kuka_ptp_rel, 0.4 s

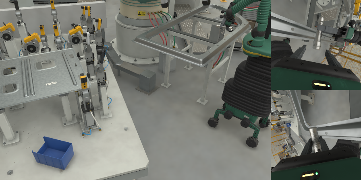R joints 19 29 19 109 46 55 -32, 477 -38 507, 1 70 -71, 0 -71 -70, 29. L joints -1 0 -2 136 60 54 -40, 375 19 564, 14 -70 -70, -1 -71 71, 80. Torso joints 734. Base. Camera -419 2345 1442, 53 -60 -59, -75 -66 0

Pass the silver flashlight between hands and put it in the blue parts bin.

R: PTP_REL {A1 -0.01, A2 0.11, A3 -0.03, A4 -0.14, A5 -0.05, A6 0.05, A7 0.04}
R: GRIP(0.2)
L: PTP_REL {A1 -0.86, A2 1.34, A3 0.83, A4 -0.18, A5 1.26, A6 -1.57, A7 0.50}
